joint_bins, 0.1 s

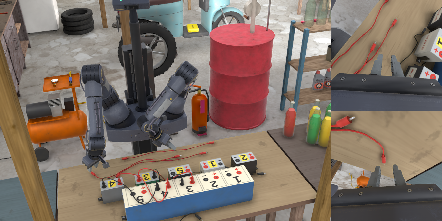R joints -10 42 -30 107 -21 51 -32, 356 -329 74, -37 -20 -91, 58 -81 -6, 28. L joints -19 56 22 104 -54 83 19, 361 82 113, -9 58 -81, 87 44 22, 19. Torso joints 548. Base. Camera 1856 -227 1282, -83 16 -53, 22 97 -5

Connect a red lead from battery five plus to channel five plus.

126 136 125 126 129 132 132 65 128 134 127 132 125 128 122 44 128 128 128 128
